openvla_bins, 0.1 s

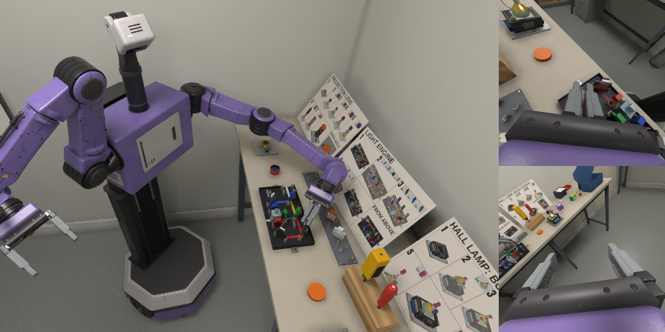R -458 204 736, 72 69 5, -57 63 -54, 94. L 202 194 1111, -50 86 -8, -81 -43 40, 11. Base. Camera 1000, 5 -73 -69

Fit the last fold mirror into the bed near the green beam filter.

128 128 128 128 128 128 255 128 128 128 128 128 128 0 128 128 128
